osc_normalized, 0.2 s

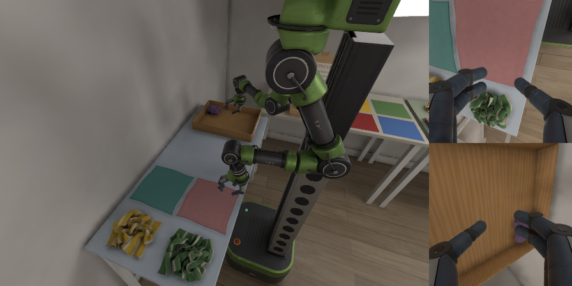R 426 -458 947, 53 0 -85, 85 0 53, 39, tips 0 -29 146, 12 27 146, -12 27 146. L 214 244 983, 32 1 -95, -95 1 -32, 38, tips 0 28 145, 12 -27 146, -12 -27 146. Base. Camera 70 789 1760, 27 -70 -66, -93 -36 0

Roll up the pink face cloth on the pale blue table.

[-0.059, 0.255, 0.000, -0.001, 0.060, 0.000, 0.36, 0.000, 0.000, 0.000, 0.000, 0.000, 0.000, 0.000, 0.000, 0.000, 0.039, 0.012, -0.100, -0.008, 0.042, 0.001, 0.37, 0.000, 0.000, 0.000, 0.000, 0.000, 0.000, 0.000, 0.000, 0.000, 0.000, 0.000, 0.000]
